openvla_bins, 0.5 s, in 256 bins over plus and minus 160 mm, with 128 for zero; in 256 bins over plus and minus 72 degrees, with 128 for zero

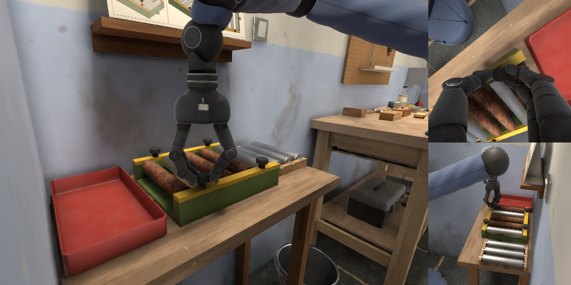R -25 65 481, -1 96 27, -100 -1 -1, 23, tips 0 -25 177, 15 20 178, -15 20 178. Base. Camera 298, 2 -96 -27

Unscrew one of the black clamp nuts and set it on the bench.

128 128 129 129 99 120 7 128 150 120 128 111 122 128 111 123 128 128 128
